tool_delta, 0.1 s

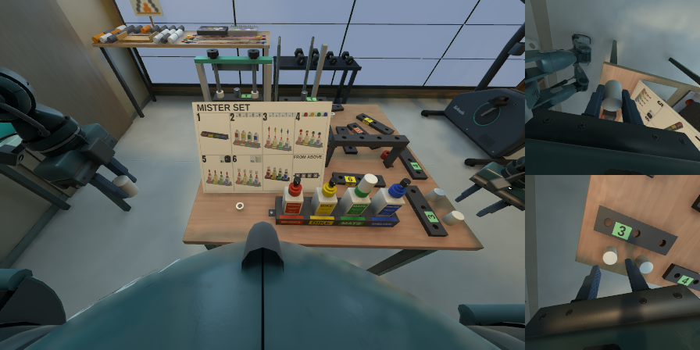R 597 452 267, -1 100 1, -52 -1 86, 44. L -296 314 232, 20 98 2, -2 -1 100, 30. Base. Head 0 50. Camera 548, 0 77 64, 100 0 0

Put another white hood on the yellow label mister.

R498497519500500503500 L500500500500500500496 B500500500 E500500
